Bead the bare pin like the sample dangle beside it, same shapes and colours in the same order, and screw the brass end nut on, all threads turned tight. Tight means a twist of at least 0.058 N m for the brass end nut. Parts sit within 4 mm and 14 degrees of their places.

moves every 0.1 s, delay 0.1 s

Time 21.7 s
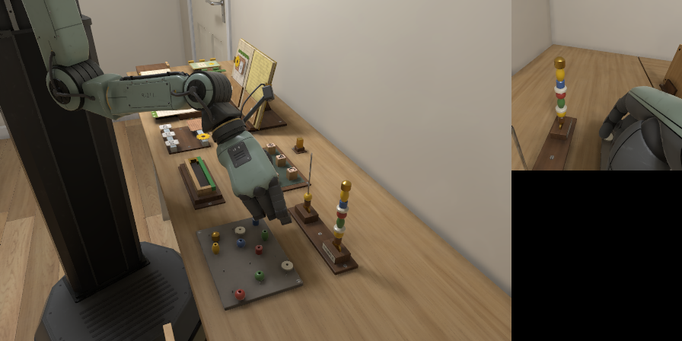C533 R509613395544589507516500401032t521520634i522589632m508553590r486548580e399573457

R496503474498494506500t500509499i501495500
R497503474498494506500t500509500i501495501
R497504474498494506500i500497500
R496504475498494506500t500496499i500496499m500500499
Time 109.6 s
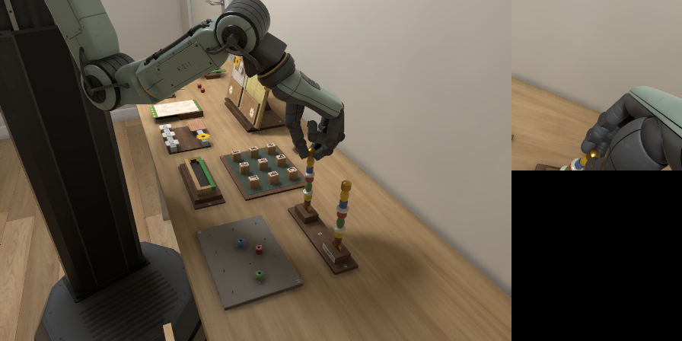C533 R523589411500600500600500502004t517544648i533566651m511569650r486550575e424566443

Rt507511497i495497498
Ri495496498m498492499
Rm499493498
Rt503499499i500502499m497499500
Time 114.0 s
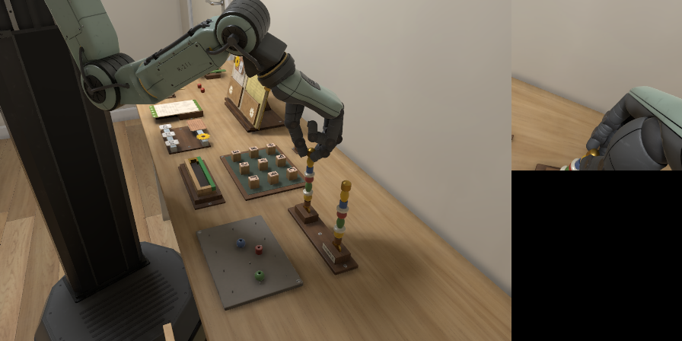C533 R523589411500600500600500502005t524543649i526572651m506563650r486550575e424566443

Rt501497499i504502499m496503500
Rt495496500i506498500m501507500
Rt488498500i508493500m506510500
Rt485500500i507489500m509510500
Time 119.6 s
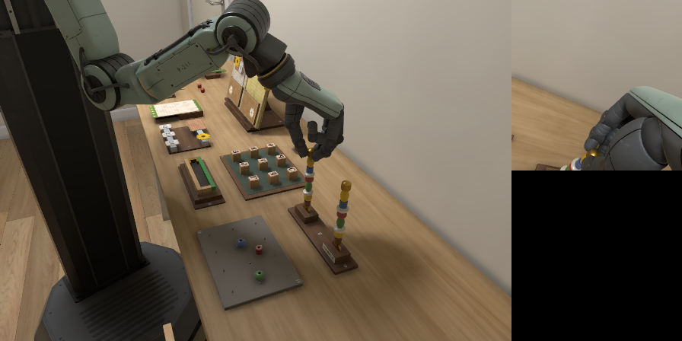C533 R523589411500600500600500502004t523544648i529570650m508565649r486550575e424566443

Rt502499500i500502500m497500501
Rt503496499i502504499m495502500
Rt501495500i503503500m495503500
Rt496495500i506499500m499507500
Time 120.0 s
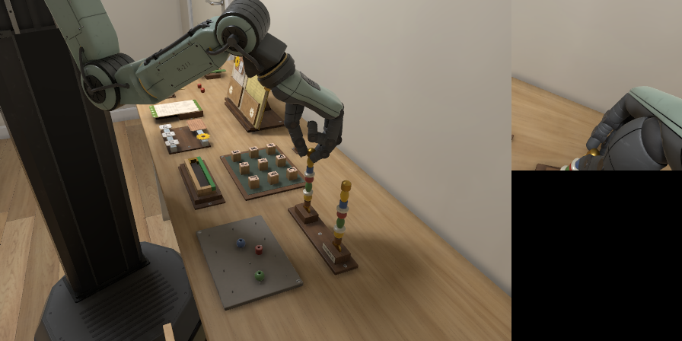C533 R523589411500600500600500502006t526543648i527573650m504563650r486550575e424566443

Rt489497500i508494500m505510500
Rt486500500i508489500m509511500
Rt488503500i504490500m509507500
Rt495506499i500492499m506500499
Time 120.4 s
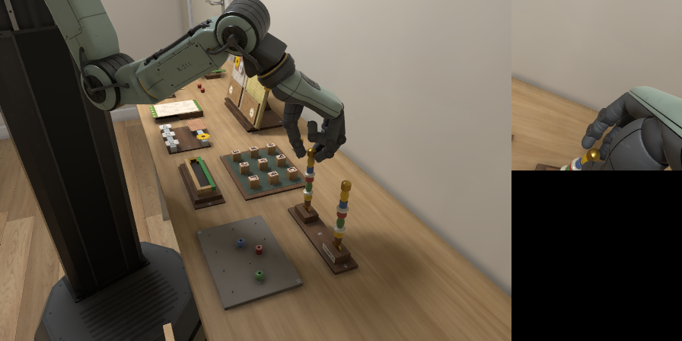C533 R523589411500600500600500502013t517538648i536569651m507573650r486550575e424566443

Rt501510498i495493498m503494498
Rt505513498i494494498m500491498
Rt506509499i495498500m499491499
Rt507508498m498492498
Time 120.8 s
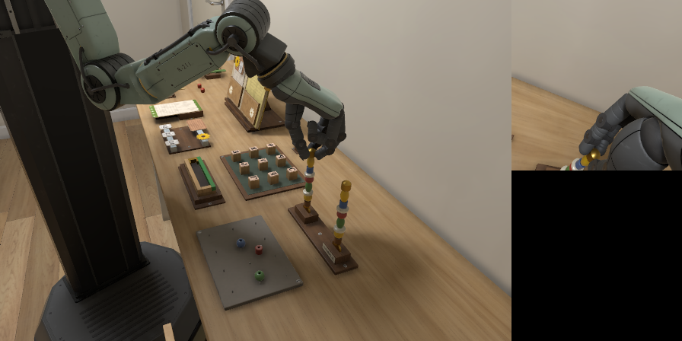C533 R523589411500600500600500502002t513545647i534561650m513572649r486550575e424566443

Rt507508498i497499499m497492498
Rt508509497i497499498m496492497
Rt508510497i497499498m496492498
Rt509510497i496499498m496491498
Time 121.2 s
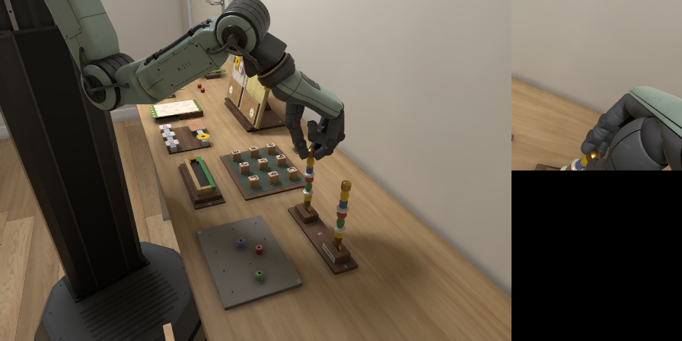C533 R523589411500600500600500502004t515544648i532565651m511570650r486550575e424566443

Rt508511497i496497498
Ri495497497m498491498
Rt505512496i496496498
Rt504501499i499502500m497497500
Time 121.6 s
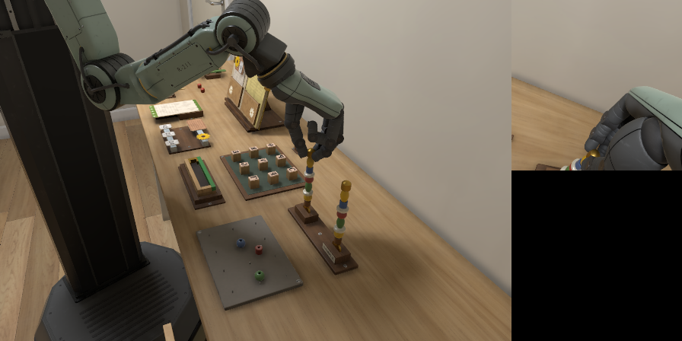C533 R523589411500600500600500502005t522543649i528569650m508566650r486550575e424566443

Rt504498499i502504500m495500500
Rt503497500i503504500m495501500
Rt498496500i505501500m497504500
Rt492496500i507496500m502508500
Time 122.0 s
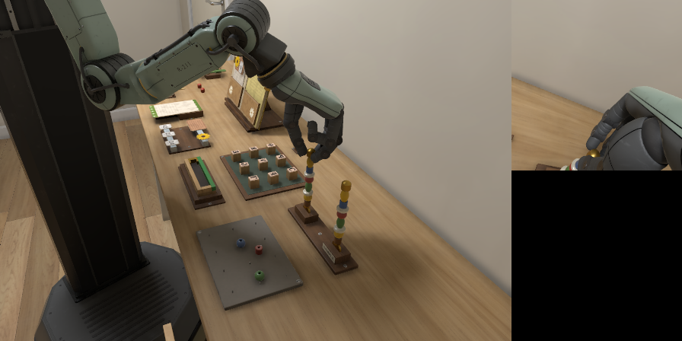C533 R523589411500600500600500502008t527541648i528573650m503564650r486550575e424566443

Rt486498500i508491500m507510500
R500500500t486501500i505490500m510509500
Rt492504500i502491500m507503500
Rt499509499i497493499m504496499
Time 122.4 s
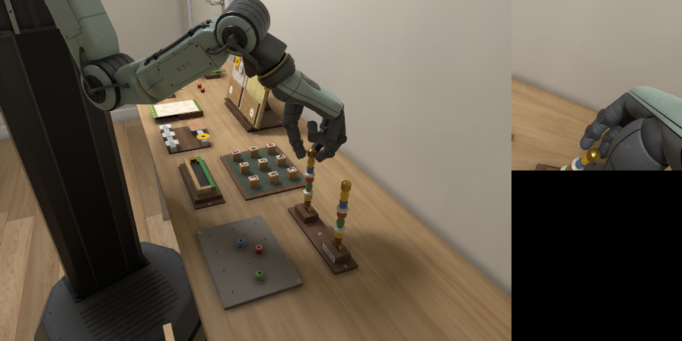C533 R523589411500600500600500502013t515538648i537567651m508574650r486550575e424566443

Rt504513498i494493498m501492498
Rt507511498i495497498m499490497
Rm499492498
Rt507508498i497499499m498492498
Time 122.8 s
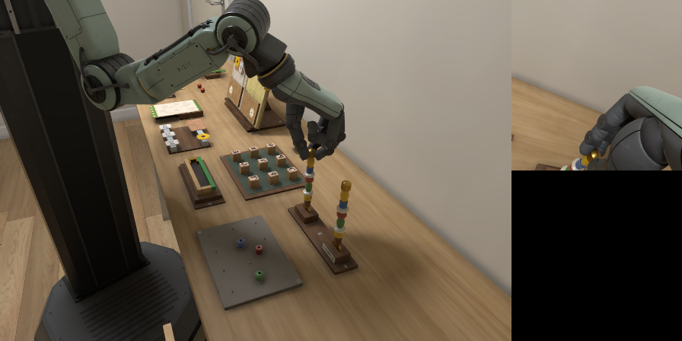C533 R523589411500600500600500502002t513545648i534561650m513571649r486550575e424566443

Rt507509498i497499499m497492498
Rt508509497i496499499m496492498
Rt508510497i496498498m496492498
Rt508510497i496498498m496491498
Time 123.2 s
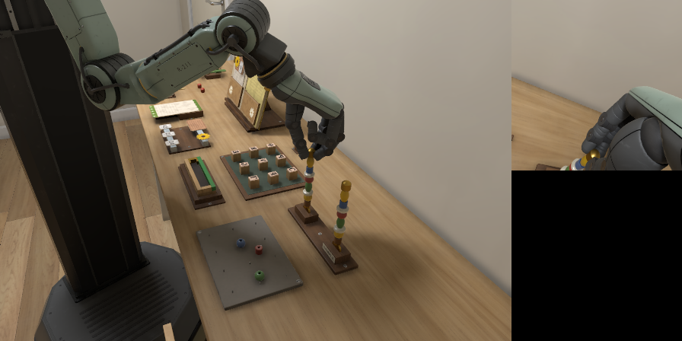C533 R523589411500600500600500502005t516544649i532566651m511569650r486550575e424566443

Rt507511496i496497497m497491498
Rt506512496i496496498m498491498
Rt504501500i498502500m498497500
Rt504499500i500503500m496499500
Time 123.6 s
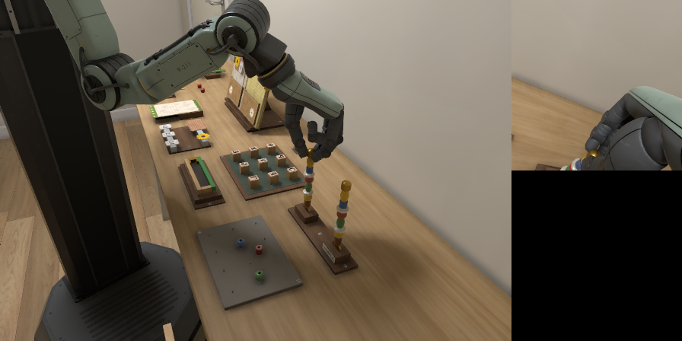C533 R523589411500600500600500502005t523543648i527570650m507565650r486550575e424566443

Rt504497500i502505500m495501500
Rt501497499i503503499m496502499
Rt494496500i506498500m501506500
Rt488497500i508492500m506510500
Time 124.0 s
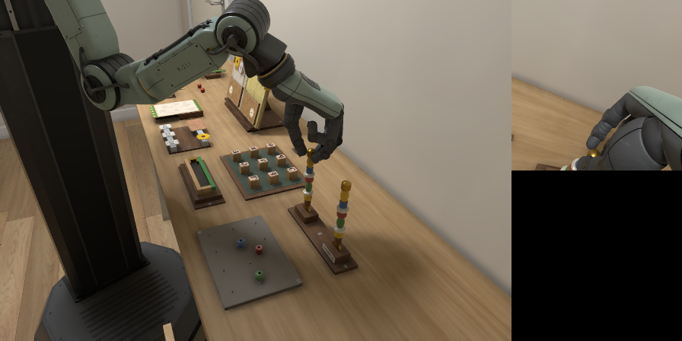C533 R523589411500600500600500502009t527541648i528575650m502564650r486550575e424566443

Rt485500500i507489500m509510500
Rt490503500i504490500m508506500
Rt496507499i499493499m505499499
Rt503511498i495494498m502493498
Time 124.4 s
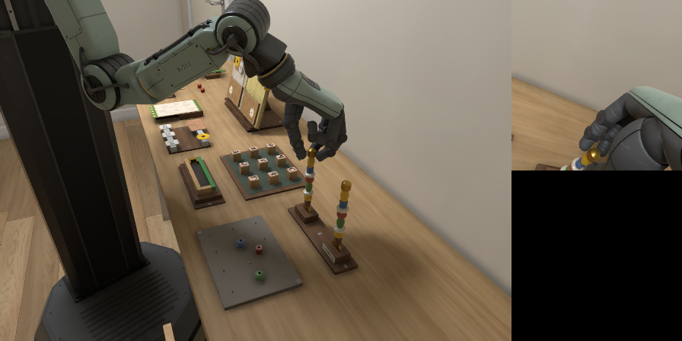C533 R523589411500600500600500502011t512539648i537565651m510575650r486550575e424566443

Rt505513497i494494498m500491498
Rt506509498i496498499m499492498
Rt507508498i497499499
Rm498492498
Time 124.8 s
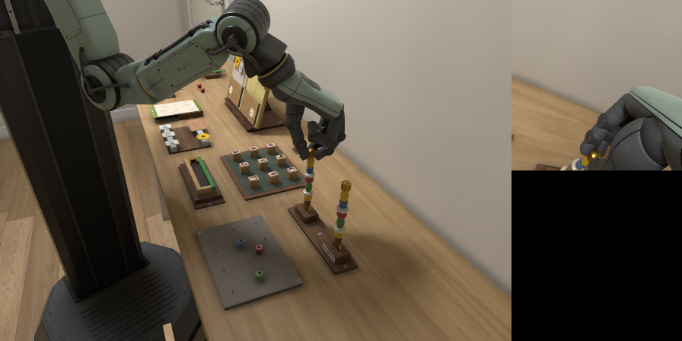C533 R523589411500600500600500502003t513545648i533562650m513571649r486550575e424566443

Rt508509497i497499499m497492498
Rt508509497i496499498m496491498
Rt508510497i496499498m496491498
Rt508511497i496498498m496491498
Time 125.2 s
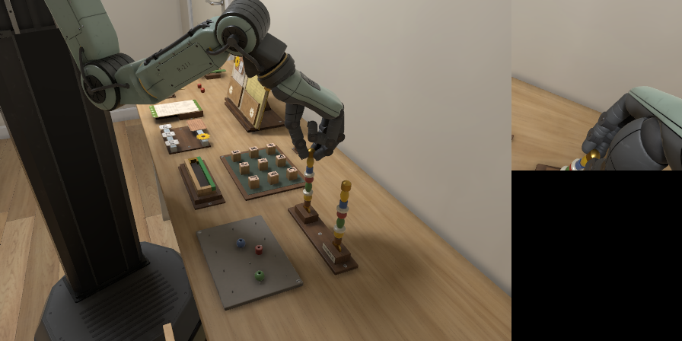C533 R523589411500600500600500502005t517543648i531566650m511569650r486550575e424566443

Ri496497498m497492498
Rt506512496m498492498
Rt504500500i499503500m497498500
Rt504497500i502505500m495500500
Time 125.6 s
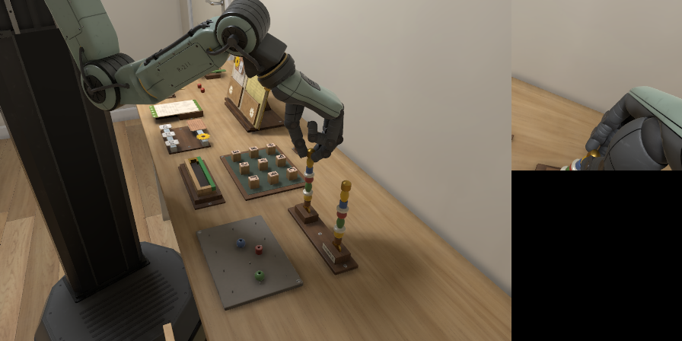C533 R523589411500600500600500502005t523543648i527570650m506564650r486550575e424566443

Rm495502500
Rt498496500i505501500m499505500
Rt491497499i508495500m504509500
Rt486499499i509490500m509510500
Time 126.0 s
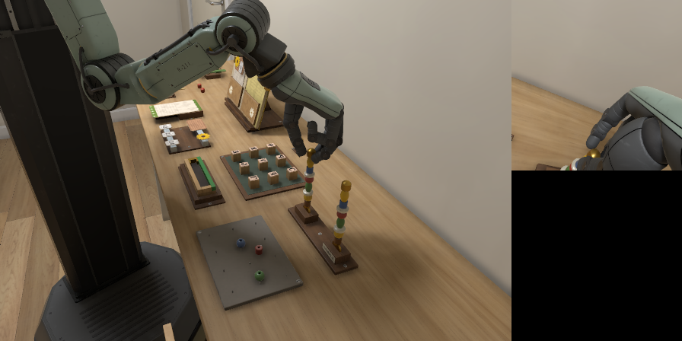C533 R523589411500600500600500502011t526540649i529574650m502565650r486550575e424566443

Rt487501500i505490500m509508500
Rt493505500i500492500m506502500
Rt500510499i496493499m503495499
Rt504513498i494493498m501491498
